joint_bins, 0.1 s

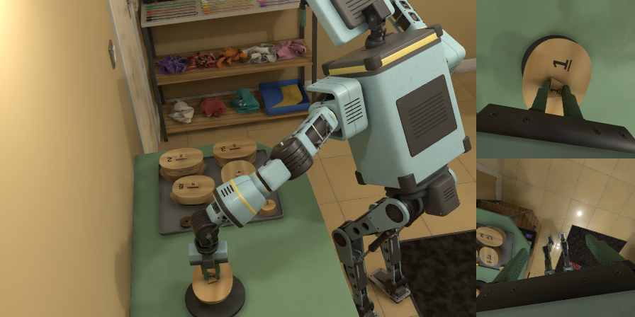R joints 139 19 -77 75 -73 114 -118, 513 -102 462, 0 0 -100, 0 -100 0, 110. L joints 98 121 -114 57 122 -63 -108, -24 830 106, 0 0 -100, -58 -82 0, 25. Torso joints 411. Base. Camera -1004 1352 1395, 66 -44 -61, -60 -79 -8

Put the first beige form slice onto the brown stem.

128 128 128 128 128 128 128 255 130 127 125 127 128 129 127 0 128 128 128 128
